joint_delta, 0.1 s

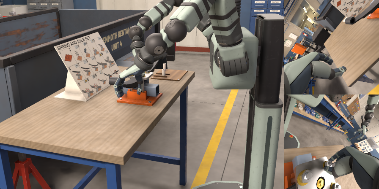R joints 140 23 30 104 -5 -47 -88, 436 -62 940, -2 3 -100, -24 97 4, 5, tips 11 27 104, 13 53 105, 5 37 57, -8 33 51. L joints 168 10 -44 116 -36 -22 -38, 433 380 998, 0 -1 -100, -97 25 0, 40, tips 37 -22 103, 17 -75 105, 6 -75 107, -11 -74 102. Torso joints 634. Base. Camera 278 1467 1388, 10 -94 -34, -99 -10 -3

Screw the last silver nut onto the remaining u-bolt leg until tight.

R563537503623571725694495t504517494i503483494m500500498r500500498 L499500500499500500500499t500500500i500501500m500501500r500499500 B500500500
